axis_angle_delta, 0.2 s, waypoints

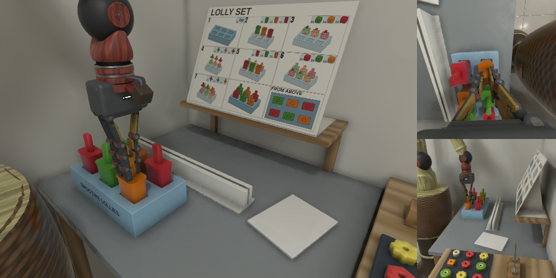R 343 -52 129, 0 0 -100, -99 10 0, 12. Camera 74 -431 394, 75 51 -42, 57 -82 1

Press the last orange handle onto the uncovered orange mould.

position: 0.0 0.0 0.9; rotation: -0.17 0.15 -0.97 0.3; gripper: 2.4
